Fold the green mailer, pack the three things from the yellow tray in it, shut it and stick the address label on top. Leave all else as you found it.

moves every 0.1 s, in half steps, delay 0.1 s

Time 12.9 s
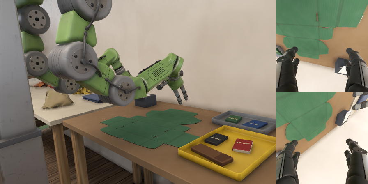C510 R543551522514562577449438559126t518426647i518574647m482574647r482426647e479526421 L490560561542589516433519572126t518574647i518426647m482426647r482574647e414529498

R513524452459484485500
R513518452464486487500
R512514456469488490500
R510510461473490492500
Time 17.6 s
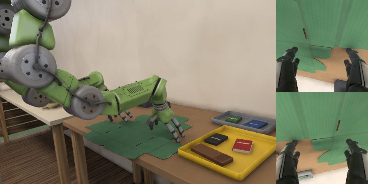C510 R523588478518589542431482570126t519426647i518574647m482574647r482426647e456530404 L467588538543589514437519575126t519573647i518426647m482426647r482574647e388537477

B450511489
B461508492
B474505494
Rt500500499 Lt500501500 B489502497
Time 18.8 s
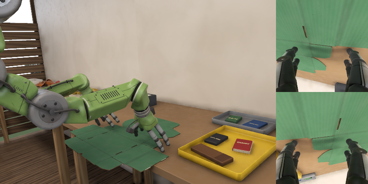C510 R507588463519589541433481572126t518425647i518574647m482574647r482426647e435530389 L453588526543589513439519577126t518575646i518426647m482426647r482574647e370536465

hold
R489456494503508503500t500506500i500495500m500495500r500505500 L506456481498500508500t500494500i500505500m500505500r500495500
R474418490505520506500t500511500i500489500m500490500r500510500 L515418459495500517500t500488500i500511500m500511500r500489500
R449428482510538509500t500511500i500489500m500489500r500511500 L530426426490500531500t500489500i500512500m500512500r500488500
R429468473514552515500t500509500i500490500m500490500r500510500 L538464392486500544500t500491500i500511500m500511500r500489500
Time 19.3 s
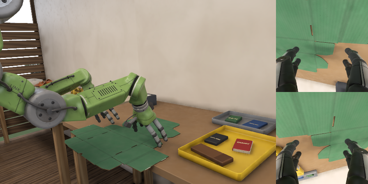C510 R505580462520589541438479576120t518432647i518568647m482568647r482432647e432528387 L455580522538592511438516577120t518568647i518432647m482432647r482568647e372534466

R422494469517558518500t500506500i500496500m500496500r500504500 L545484378486500552500t500494500i500511500m500511500r500489500
R422500469519560521500t500502500i500500499m500500499r500500499 L545488384486500550500t500495500i500511500m500511500r500489500
R421504471517562520500t500502501i500488501m500488501r500512501 L530492426490500532500t500495500i500511500m500511500r500489500
R419502470517562518500t500497500i500499500m500499500r500501500 L512494470496500513500t500493500i500511500m500511500r500489500
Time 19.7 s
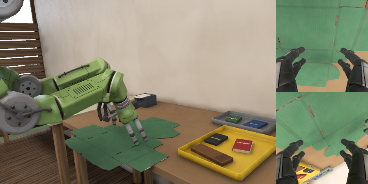C510 R489576456526587542476464590102t518441647i518560647m482560647r482440647e419527376 L462576498505600503435502576095t518558647i518446647m482446647r482554647e389524466

R417502472517560518500t500500499i500497500m500497500r500503500 Lt500492500i500511500m500511500r500489500
R417502472517560518500t500501499i500504499m500504499r500496499e470498434 Lt500492500i500511500m500511500r500489500e502496501
R419502472517560518500 Lt500491500i500505500m500505500r500495500
R419504470517562520500 Lt500491500i500505500m500504500r500496500
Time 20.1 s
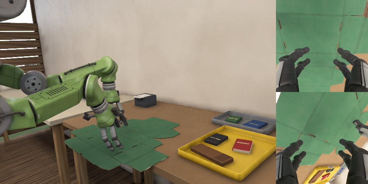C510 R473577450533586539521453586099t518441647i518556647m482556647r482444647e409525362 L464576495499600501434499576073t518548647i518460647m482460647r482540647e392522466

R421504471517562520500 Lt500491500
R427504473515556517500 Lt500499499i500506499m500507499r500493499
R453502483509536511500 Lt500489498i500519496m500520496r500480496
Re507544492 Lt500498500i500502500m500503500r500497500
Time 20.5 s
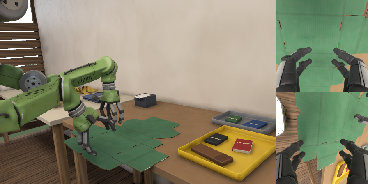C510 R457578444538586534560449562100t518442647i518558646m482558646r482442646e411522349 L464576495499600501435499576058t518539647i518465647m482464647r482536647e393522466

Li500494501m500494501r500506501
R498500499500500500500 Lt500503501
hold
hold
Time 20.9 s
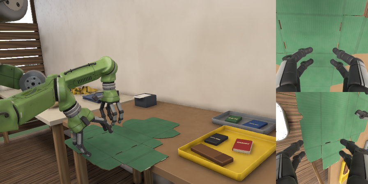C510 R455578443538587532565450557100t518442647i518558646m482558646r482442646e412521348 L464576495500600501435499576054t518536647i518466647m482466647r482534647e393522466

L498554493
R498506499 L497602489
R499542496506500494500e500524485 L495592490e495522496
R500574494510500488500 L497550497
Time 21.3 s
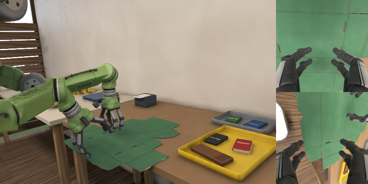C510 R454579443538587532565450557100t518442647i518558646m482558646r482442646e412521348 L463586494499600500435499576056t518536647i518464647m482464647r482536647e392525466

R511562504509500490500 L497530497
R524524516 L498524499
R526490523493500508500 L496524501
R524468524483500520500 L494524500
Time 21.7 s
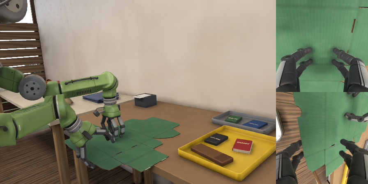C510 R457589444543582537562443554101t518440646i518558646m482558646r482441646e412526348 L464593493501600501435500576055t518536647i518465646m482466646r482537646e392526466

R528460530478500524500t500504501r500503501 Li500498501m500498501
R533462536477500526500t500506501 Lm500497501
R537462541482502524500t501508501r500506501
R541462542486502519500t501510501r500508501 Li500497502
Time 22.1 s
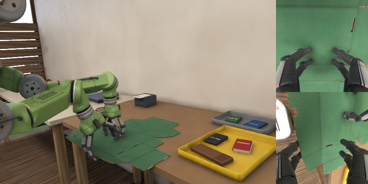C510 R462584448529593524569463562106t518436645i518558646m482558646r482437646e413527363 L464593493501600501434500575055t519536647i518465646m482466646r482537646e392526466

R543468543490502512500t501508502i500498501m500498501r500506502
R546476542t500509502i500492501m500492501r500508502 Lm500496501r500499501
R546488542499502502500t500511502i500486501m500486501r500512502 Li500497502
R546498542499500502500t500512501i500484500m500484500r500517501 Li500497502
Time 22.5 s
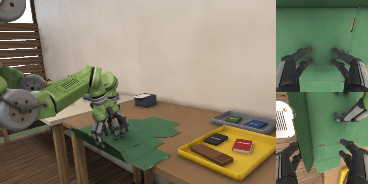C510 R470578455520596517573474564099t519440646i518555647m482556647r482441647e420525378 L464593494501600501434500575055t519536647i518465646m482465646r482536646e392526466

R542512539497500501500t500507501i500492500m500492500r500511501 Li500497502
R540518534497500501500t500506500i500496500m500496500r500508500
R531520527499500502500t499506499m500500499 Lm500496501
R523520520499500502500t499505499i500501499m500501499r501505499
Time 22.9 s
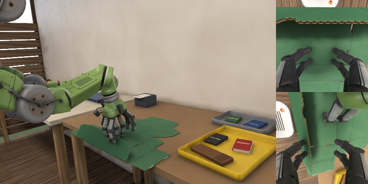C510 R478580463518597515573477564079t519447647i518542647m482542647r482448648e427525388 L464592494501600501434500575055t518536647i518464646m482465647r482536647e392526466

R513514512t500503500i500503500m500503500r501503500 Lt500501500i500497502
R505502504t500496500i500513500m500512500r500497500 Li500496502
R487478489503500497500m500512500
R470450476504500495500t500502501i500497499m500497500r500508500 Lm500496500
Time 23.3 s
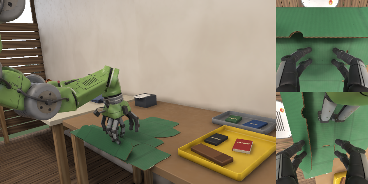C510 R481581465517598514574478564084t518446646i518546647m482546647r482446647e429525392 L464592494501600501434500575055t518536647i518464646m482464647r482536647e392526466

R465430470504500495500t500509500r500509500
R472426476503500497500r500507500
R485452487i500498500m500497500
R495482496500500500500t500497500i500507500m500507500r500497500 Lm500499500
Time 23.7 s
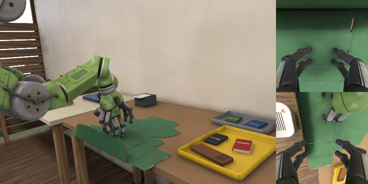C510 R475569460520597517573474563077t518452646i518544646m482545647r482452647e424522385 L464592494501600500434500575056t518536647i518464646m482462647r482536647e392526466

Rt500490500i500513500m500513500r500491500
Rt500490500i500513500m500513499r500490500 Lm500501500
Ri500508500m500508499
Li500495502
